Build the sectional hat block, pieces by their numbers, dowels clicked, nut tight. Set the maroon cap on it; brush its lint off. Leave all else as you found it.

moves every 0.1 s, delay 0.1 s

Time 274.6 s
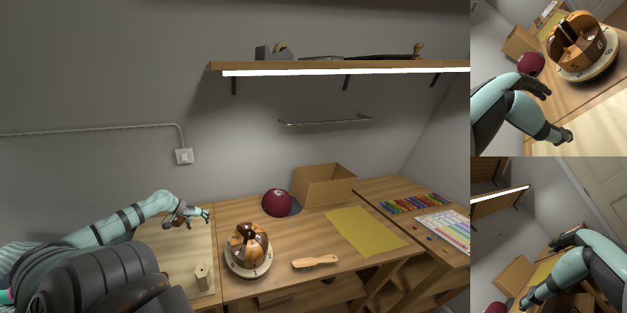C529 R605620233476502597597494525080t513490603i518589604m503590605e538623139 L456651364507600503404508471062t513498604i518423605m504423605e396595296 E546528

L445510484499538498500
L445510477499538499500
L447510471499538499500
L450510465499538500500
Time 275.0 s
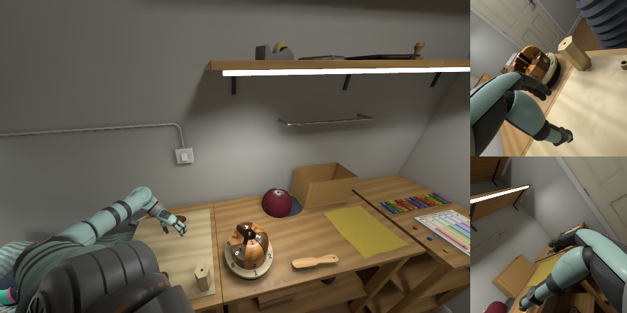C529 R605620233476502597597494525080t513490603i518589604m503590605e538623138 L431656357511599498405511528062t513498604i518423605m504423605e397593299 E546528

L455510460499539500500
L461510457498539500500
L468510456498538501500
L474510456498536501500
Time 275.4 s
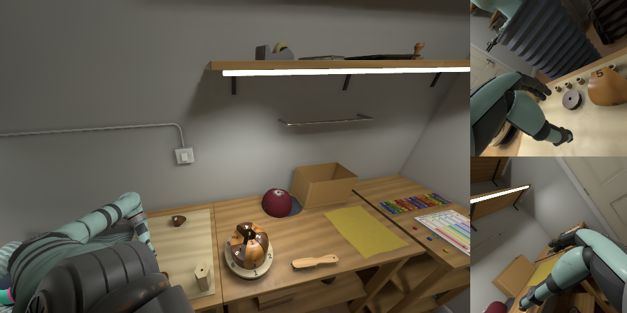C529 R605620233476502597597494525080t513490603i518589604m503590605e538623138 L411661340510599491436513576062t513498604i518423605m504423605e395591299 E546528

L482512465498528501500
L490513476498519501500
L496508487498510501500
hold
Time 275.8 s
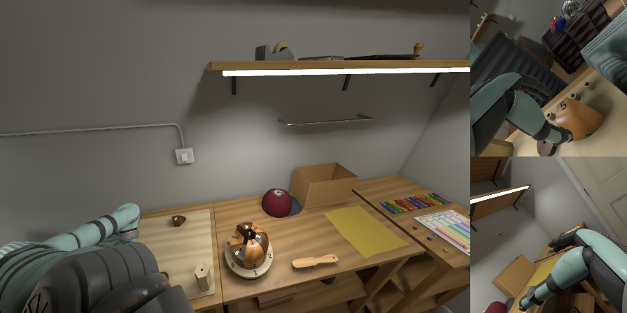C529 R605620233476502597597494524080t513490603i518589604m503590605e538623139 L402666325505599486474514595062t513498604i518423605m504423605e393592292 E546528

hold
L501499500500500500500
hold
L501500500
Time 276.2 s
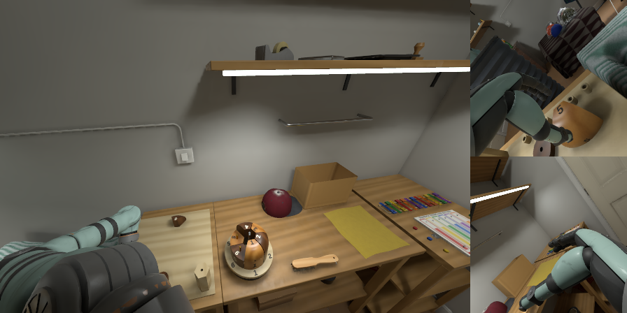C529 R605620233476502597597494525080t513490603i518589604m503590605e538623138 L401667324504599485476515596062t513498604i518423605m504423605e393592291 E546528

L502508500
L503518500500501501500
L503524501
L502525501
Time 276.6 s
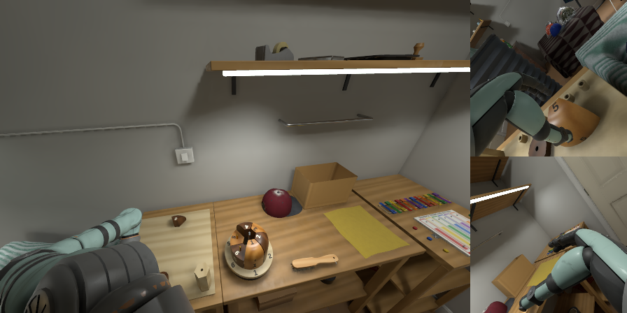C529 R605620233476502597597494524080t513490603i518589604m503590605e538623139 L401672324503599485477515596062t513498604i518423605m504423605e396596292 E546528

L501520500e512520500
L501513500
L501505500
L501500500
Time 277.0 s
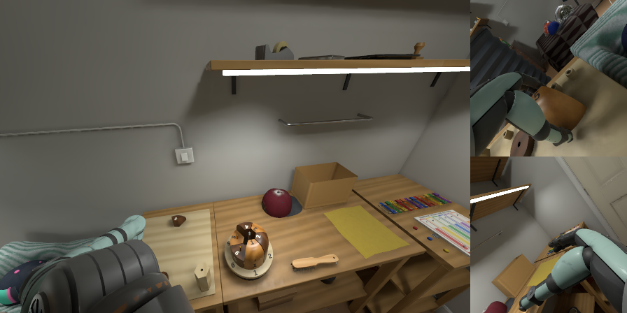C529 R605620233476502597597494525080t513490603i518589604m503590605e538622138 L402681324503599485477515596062t513498604i518423605m504423605e401604293 E546528

hold
Lt500496500i500503500m500503500
Lt500494500i500505500m500505500
Li500505500m500505500
Lt500495500i500505500m500505500
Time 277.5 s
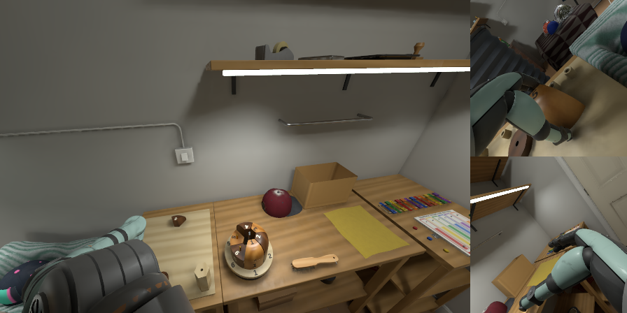C529 R605620233476502597597494524080t513490603i518589604m503590605e538623138 L402682324503599485477515596057t513496604i518426605m504425605e401605293 E546528

Lt499500500i500499500m500505500
Lt500495500i500503500m500501500
Lt501486500i500508500m500503500
Lt501477497i500514499m500505499
Lt501476497i500514499m500507499
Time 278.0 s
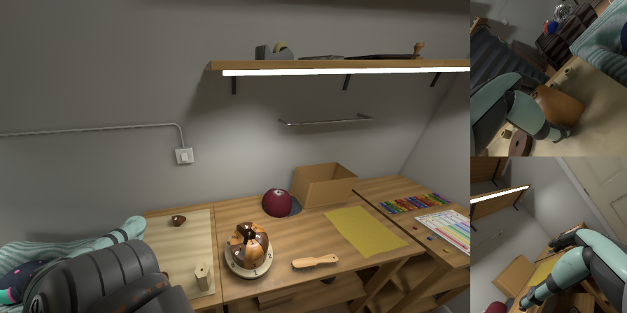C529 R605620233476502597597494524080t513490603i518589604m503590605e538623138 L402682324503599486477515596051t513493605i518429605m504428605e401605293 E546528

Lt501476496i499515498m500508498
Lm500509499
hold
Lm500508499
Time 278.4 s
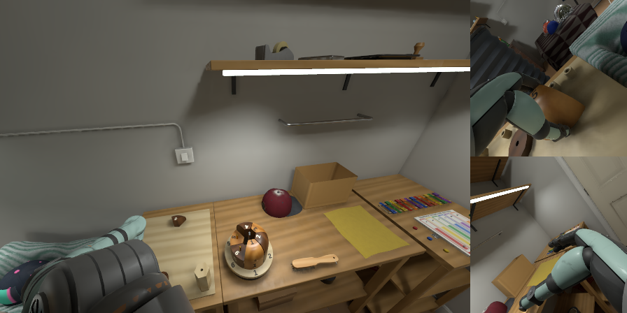C529 R605620233476502597597494524080t513490603i518589604m503590605e538623138 L402682324503599486477515596050t513492605i517430605m504429605e401605293 E546528

hold
hold
L502499500
L503499500
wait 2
L505486504500498500500
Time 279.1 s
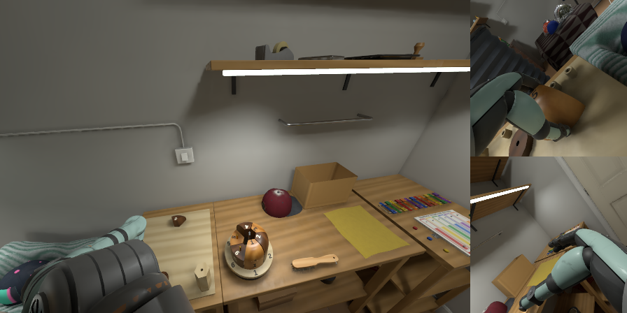C529 R605620233476502597597494524080t513490603i518589604m503590605e538623139 L402682324503599486477515596050t513492605i517430605m503429605e401605293 E546528

L511474510500496500500
L524471523500490500500
L539472534500485500500
L548474538500483500500
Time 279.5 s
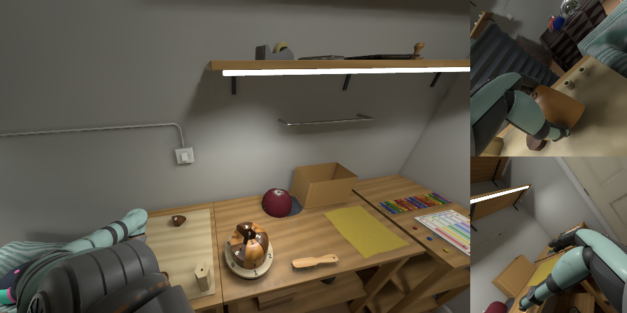C529 R605620233476502597597494524080t513490603i518589604m503590605e538623139 L408674329504599486469514594050t513492605i517430605m503429605e398599296 E546528

L553475535501483500500
L557476530501484499500e509499518
L559476525500484499500e510502515
L561475519500483500500
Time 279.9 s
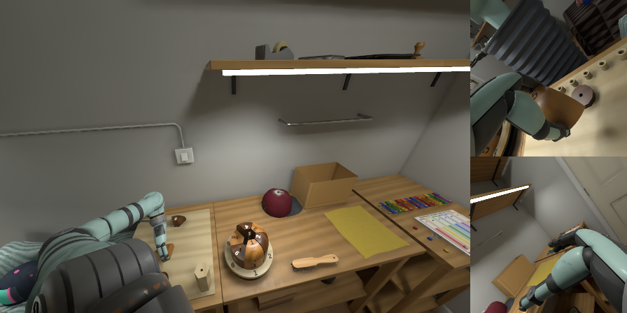C529 R605620233476502597597494524080t513490603i518589604m503590605e538623138 L430663344507599489447513584050t513492605i517430605m503429605e401596306 E546528

L562475514501483500500
L563475508501483499500
L564476503501483499500
L564476499501482500500
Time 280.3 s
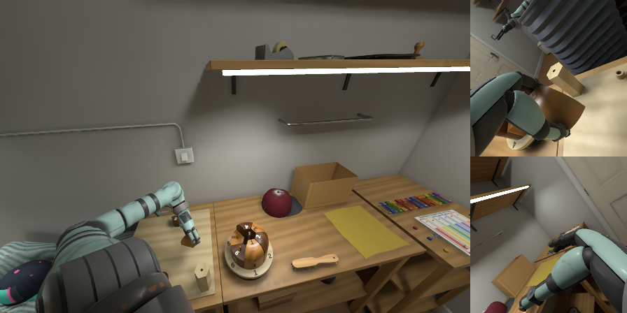C529 R605620233476502597597494524080t513490603i518589604m503590605e538622138 L457653351509599491427512568050t513492605i517430605m503429605e405596311 E546528

L564476498500481500500
L562476505500481499500e518510513
L558477513501482499500e523510518
L547483514501486499500
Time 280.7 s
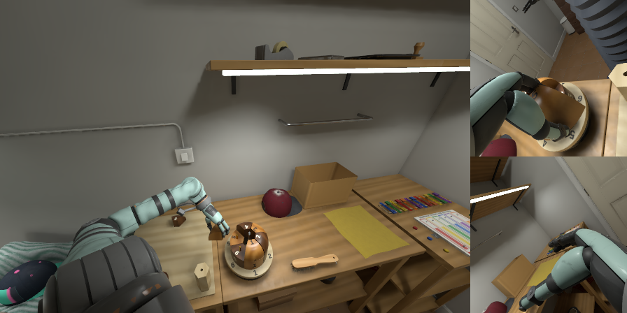C529 R605620233476502597597494524080t513490603i518589604m503590605e537623138 L485643351509599494411511545050t513492605i517430605m503429605e411599316 E546528

L533490511500490499500
L517495506500494500500
hold
L501498499501500499500
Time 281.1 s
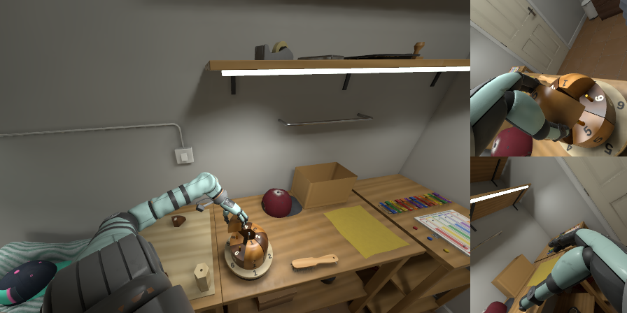C529 R605620233476502597597494524080t513490603i518589604m503590605e537623138 L499639356510599496405511530050t513492605i517430605m503429605e417601322 E546528

hold
L500499500
L501506499501499500500
L502515497
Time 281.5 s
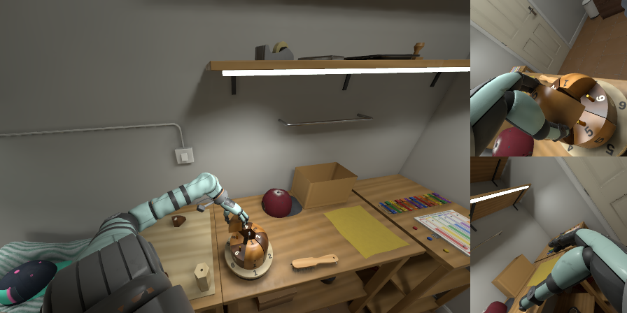C529 R605620233476502597597494524080t513490603i518589604m503590605e537623138 L500639356511599496405511531050t513492605i517430605m503429605e418601322 E546528

L502519497
L502520499
L503517499
L503511499
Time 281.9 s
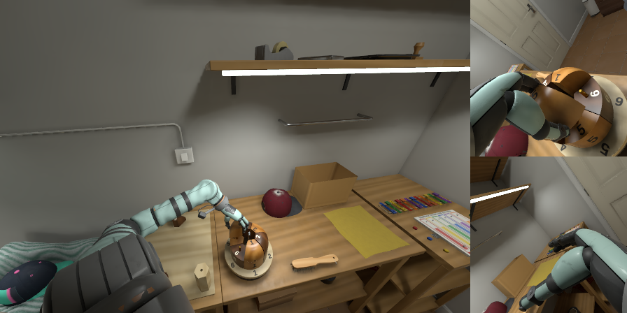C529 R605620233476502597597494524080t513490603i518589604m503590605e537623138 L500647355511599497405511530050t513492605i517430605m503429605e419606320 E546528

L501505499
hold
hold
L501498500
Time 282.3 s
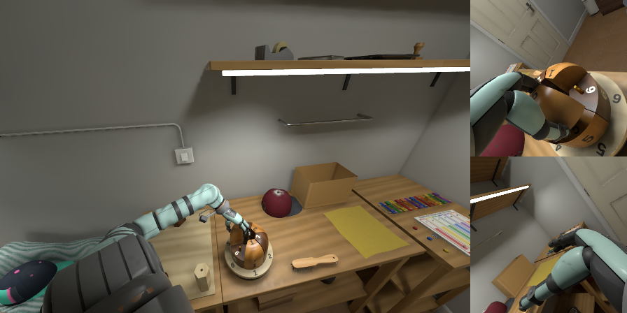C529 R605620233476502597597494525080t513490603i518589604m503590605e537623138 L501651355511599497405511530050t513492605i517430605m503429605e420608319 E546528

hold
L501500500500500501500
L501503500499499502500
L501504500
L501504500500500501500
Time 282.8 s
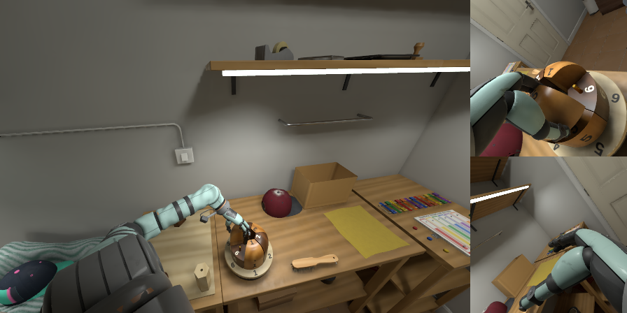C529 R605620233476502597597494524080t513490603i518589604m503590605e537623138 L501652355509600496405510529050t513492605i517430605m503429605e421608319 E546528

L500503500
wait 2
L501499500
L501500500
L501504500
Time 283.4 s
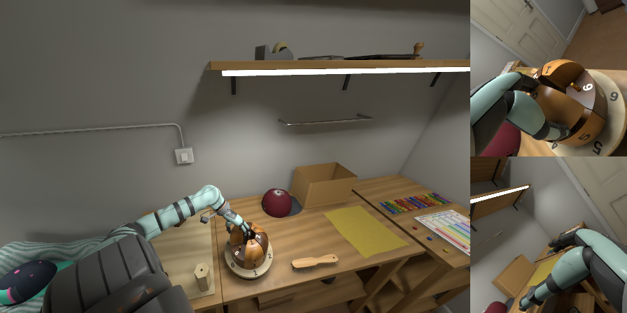C529 R605620233476502597597494524080t513490603i518589604m503590605e537623138 L501653355508600497405509529050t513492605i517430605m503429605e421609319 E546528

L500508500
L500511500
L500511500
L500507499
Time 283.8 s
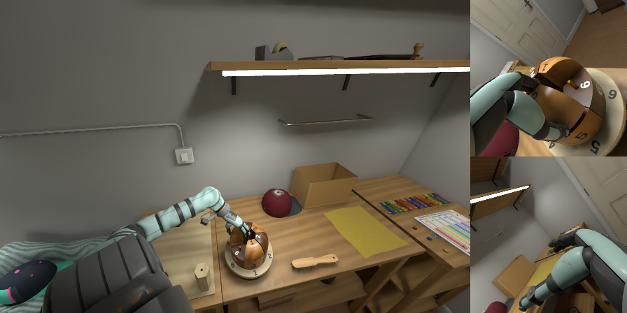C529 R605620233476502597597494524080t513490603i518589604m503590605e537623139 L501656356509600497405509529050t513492604i517430605m503429605e422610319 E546528

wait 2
L501501500t500482498i500511499m500506499
Lt500494500i500504500m500502500
L500500500t500501500i500499500m500499500
Lt500501500i500498500m500498500
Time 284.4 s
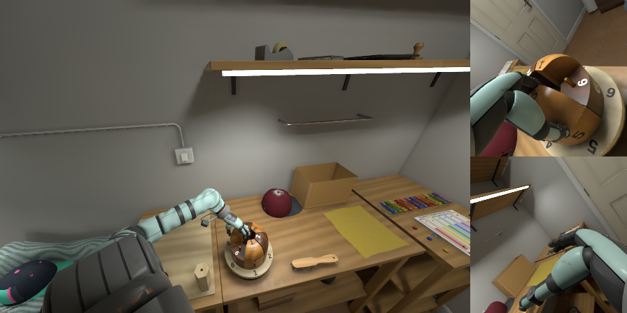C529 R605620233476502597597494524080t513490603i518589604m503590605e537623139 L501658355509600497405509529051t512493605i517430605m503429605e423611318 E546528

Lt500501500i500498500m500498500
Lt500502500i500498500m500498500
Lt500505500i500495500m500495500
Li500496500m500496500
Lt500502500m500498500
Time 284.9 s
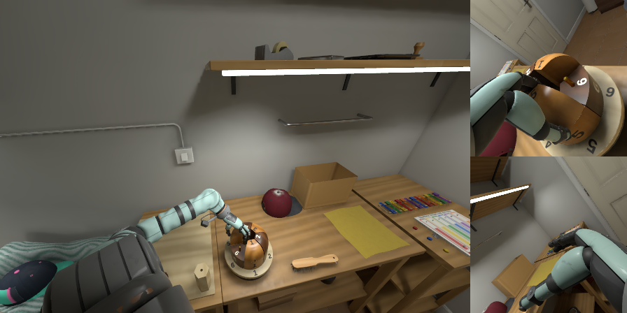C529 R605620233476502597597494524080t513490603i518589604m503590605e537623138 L500658355508600497405509529057t512496605i517426605m503426605e422611318 E546528

hold
L501497500
L501488500
L500479499
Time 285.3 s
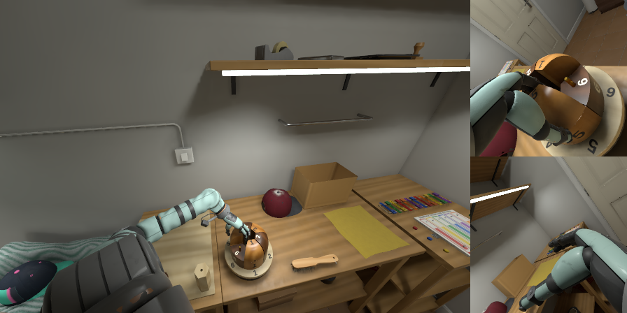C529 R605620233476502597597494525080t513490603i518589604m503590605e537623138 L501657355508600497405509529062t512498605i517424605m503424605e422611318 E546528

L499474499e494490505
L497473501
L487482504
L478495506
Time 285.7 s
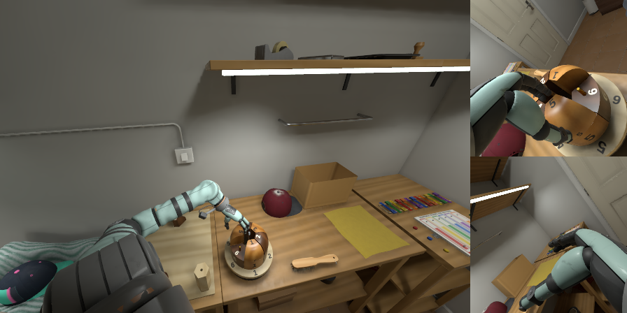C529 R605620233476502597597494525080t513490603i518589604m503590605e537623138 L499647356508600497405509529062t512498605i517424605m503424605e419606320 E546528

L482504505
L490508503
L496509502
L499508502
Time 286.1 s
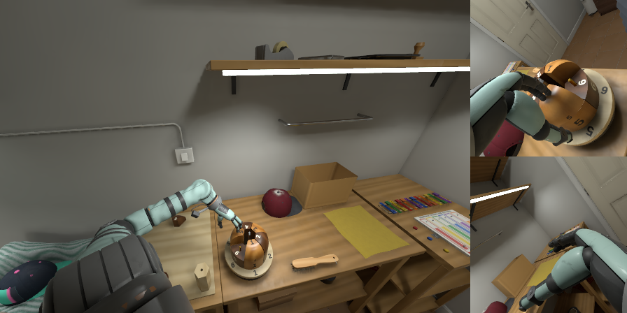C529 R605620233476502597597494525080t513490603i518589604m503590605e538623138 L493648358509600497405510529062t512498605i517424605m503423604e416604318 E546528

Lm500501501
Li500501500m500502502
hold
Li501501500
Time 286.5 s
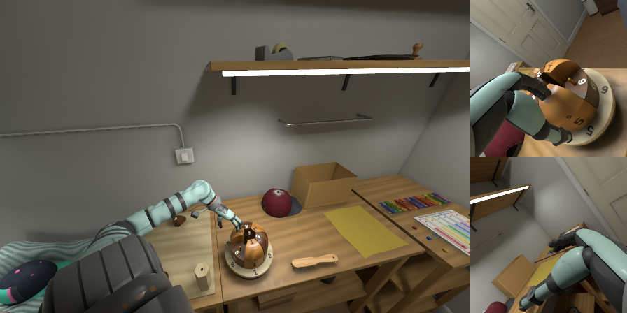C529 R605620233476502597597494524080t513490603i518589604m503590605e537623139 L492649359510599497405511529062t512498604i517424605m504423604e417605319 E546528

L499504502500499502500t501502500i501498501m500500503
L495492503500496502500
L488480507500490502500i500498500m499500503
L474482514501479502500m499500500
